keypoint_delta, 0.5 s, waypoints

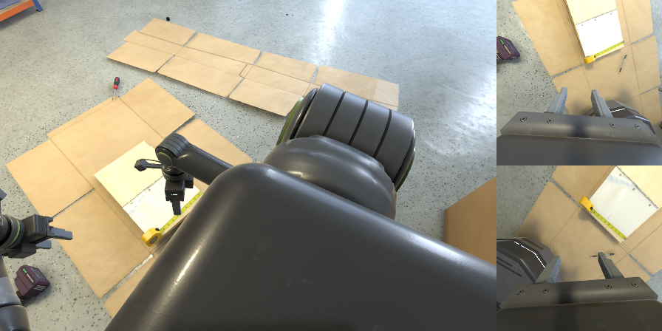R -206 713 351, -13 98 -14, -8 13 99, 72. L -477 655 210, 13 97 21, 92 -19 34, 46. Camera 1120, 0 83 55, 100 0 0

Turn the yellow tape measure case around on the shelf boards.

R410485529521494487434487457 L478503444512497497504487560
